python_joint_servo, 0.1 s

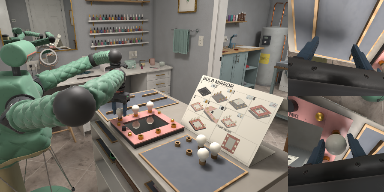R joints -48 121 61 131 111 -83 -158, 556 -254 71, 0 0 -100, -69 72 0, 53. L joints 103 32 -80 116 -73 100 -83, 610 8 133, 0 0 -100, 18 -98 0, 78. Torso joints 488. Base. Camera 308 -1269 552, 34 87 -35, 93 -37 -2
right.servo_j([-0.838, 2.108, 1.070, 2.291, 1.930, -1.455, -2.759])
right.gripper.move(0.053)
left.servo_j([1.791, 0.556, -1.395, 2.027, -1.279, 1.741, -1.451])
left.gripper.move(0.078)
torso.move(0.488)
base.move(0.000, 0.000, 0.000)

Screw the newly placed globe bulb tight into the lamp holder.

right.servo_j([-0.851, 2.104, 1.086, 2.291, 1.927, -1.462, -2.763])
